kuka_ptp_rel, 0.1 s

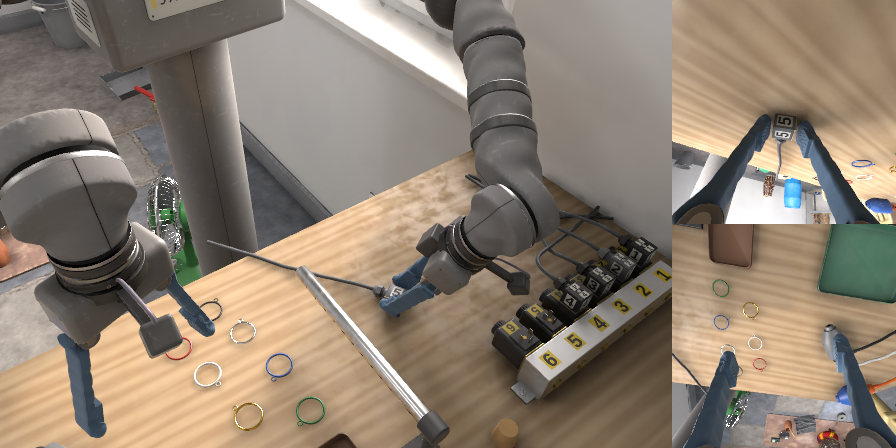R joints 71 54 -66 98 124 -125 70, 539 -330 176, 0 0 -100, 24 -97 0, 124. L joints 82 5 -115 44 -80 97 26, 549 25 22, -45 -21 -87, 42 -91 0, 35. Camera 884 -364 665, -56 45 -70, 63 78 0

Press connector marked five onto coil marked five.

L: GRIP(41.6)
